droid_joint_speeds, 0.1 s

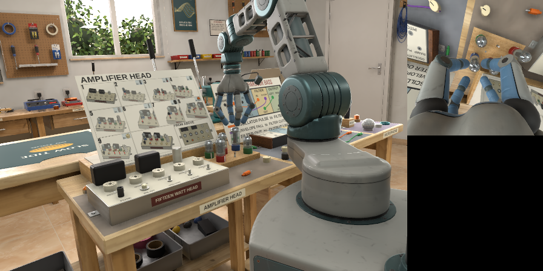R joints 57 -22 19 93 0 68 -79, 479 -365 129, 0 0 -100, 71 70 0, 42, tips 0 -30 157, 30 0 157, 0 30 157, -30 0 157. Torso joints 557. Base. Camera -30 525 306, 57 -79 -22, -82 -58 -7

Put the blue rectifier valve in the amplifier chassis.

[-0.01, 0.03, 0.08, 0.12, -0.01, -0.19, 0.17, 0.74, 0.000, 0.000, 0.000, 0.000, 0.000, 0.000, 0.000, 0.000, 0.000, 0.000, 0.000, 0.000, -0.001, 0.000, 0.000, 0.00]
